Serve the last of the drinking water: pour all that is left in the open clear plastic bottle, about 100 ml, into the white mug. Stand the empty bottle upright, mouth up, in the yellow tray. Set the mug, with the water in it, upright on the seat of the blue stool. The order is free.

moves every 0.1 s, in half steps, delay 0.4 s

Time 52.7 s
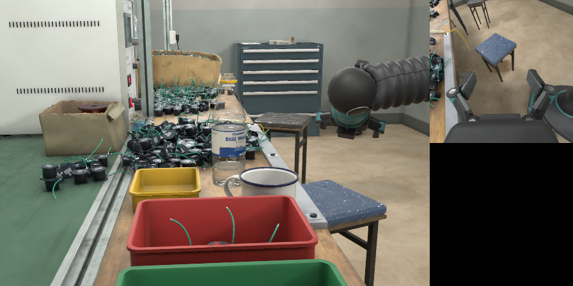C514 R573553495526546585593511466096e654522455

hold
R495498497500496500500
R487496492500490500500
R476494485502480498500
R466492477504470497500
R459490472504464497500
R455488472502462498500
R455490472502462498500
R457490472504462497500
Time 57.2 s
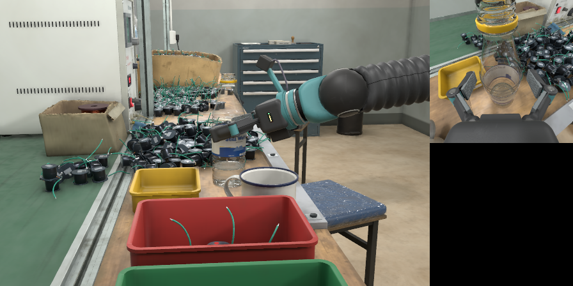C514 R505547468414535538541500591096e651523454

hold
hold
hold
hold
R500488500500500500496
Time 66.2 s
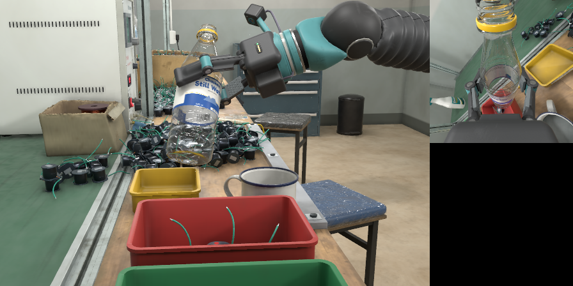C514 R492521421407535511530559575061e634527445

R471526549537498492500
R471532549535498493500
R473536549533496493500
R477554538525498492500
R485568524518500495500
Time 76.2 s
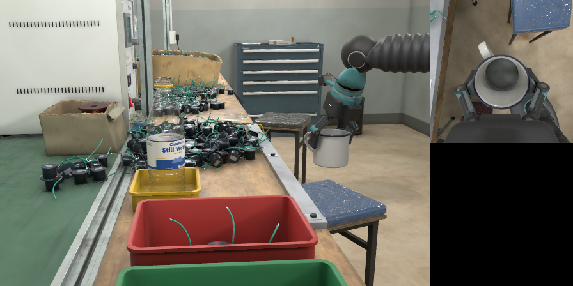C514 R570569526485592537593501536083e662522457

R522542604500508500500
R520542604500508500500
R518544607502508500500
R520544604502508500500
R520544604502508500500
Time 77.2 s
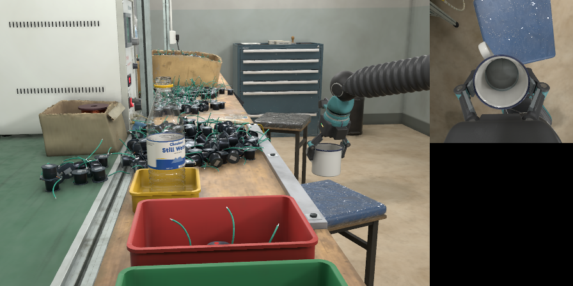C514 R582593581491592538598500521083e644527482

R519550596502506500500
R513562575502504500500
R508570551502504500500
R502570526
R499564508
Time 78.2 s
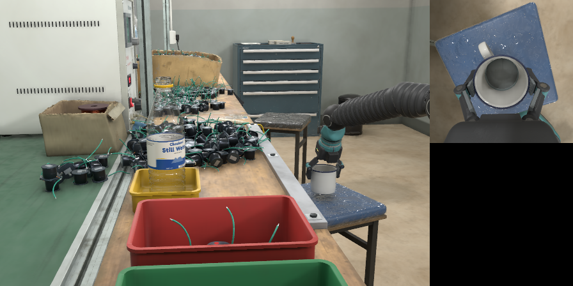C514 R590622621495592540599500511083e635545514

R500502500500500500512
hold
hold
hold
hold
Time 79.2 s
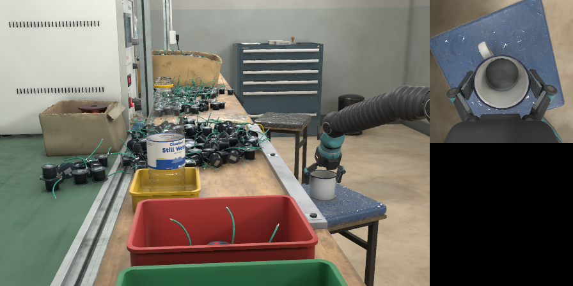C514 R590626620495592540599500512096e634546515

R503420467
R505416463
R503430469
R501450478
R500474488
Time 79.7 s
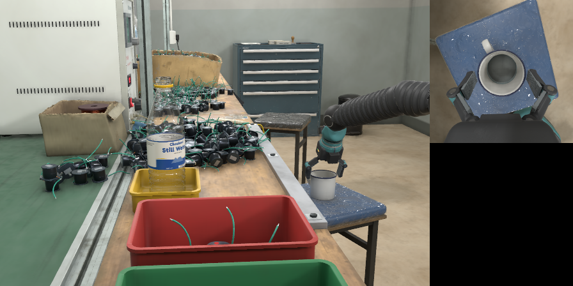C514 R590618617495592540599500512096e636542511

R501490496
hold
hold
R500500500
hold
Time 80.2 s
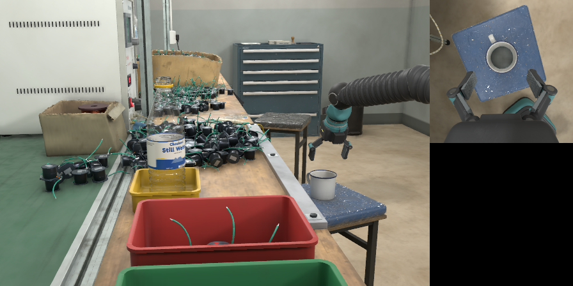C514 R591602610495592540599500512096e639537503

hold
hold
hold
hold
hold
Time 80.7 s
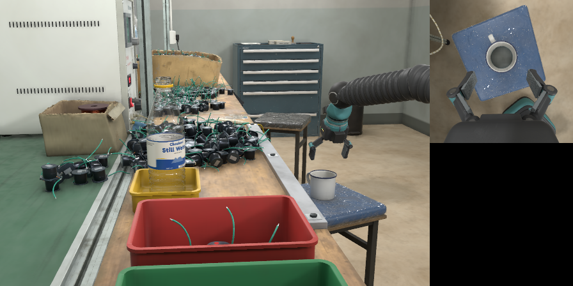C514 R591602610495592540599500512096e639537503

hold
hold
hold
hold
hold
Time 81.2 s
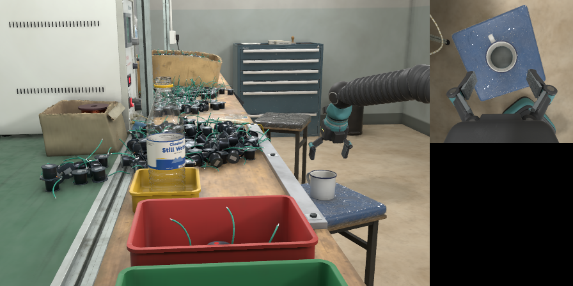C514 R591602610495592540599500512096e639537503

hold
hold
hold
hold
hold
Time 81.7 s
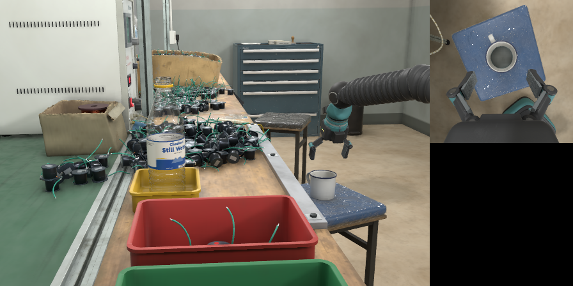C514 R591602610495592540599500512096e639537503

done
